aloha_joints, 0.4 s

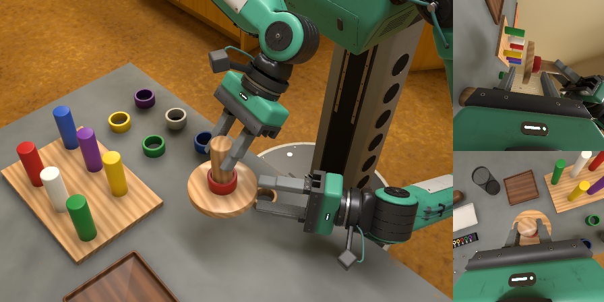R joints 110 -12 -105 88 -104 80 -73, 552 200 225, 57 -4 -82, -7 -100 0, 34. L joints -11 27 12 122 100 -49 30, 506 258 146, 64 -77 0, 0 0 100, 55. Torso joints 632. Camera 870 614 791, -43 -54 -73, -78 62 0
[-0.192, 0.475, 0.214, 2.131, 1.748, -0.861, 0.530, 0.50, 1.926, -0.203, -1.832, 1.544, -1.817, 1.398, -1.274, 0.31, 0.632]

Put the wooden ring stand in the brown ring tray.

[-0.332, 0.485, 0.405, 2.143, 1.916, -0.965, 0.432, 0.50, 1.898, -0.181, -1.850, 1.484, -1.846, 1.316, -1.420, 0.22, 0.632]
